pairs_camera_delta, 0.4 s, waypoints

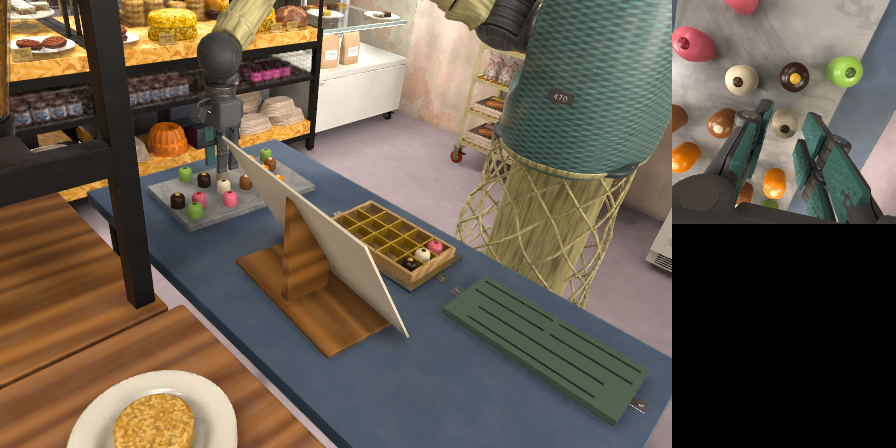R -256 -145 1141, -10 84 54, -70 -44 56, 32. Camera 586, 10 -84 -54

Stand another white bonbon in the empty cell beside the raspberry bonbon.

position x=-2 y=+10 z=+6 rotation rx=+0.0 ry=+0.0 rz=+0.0
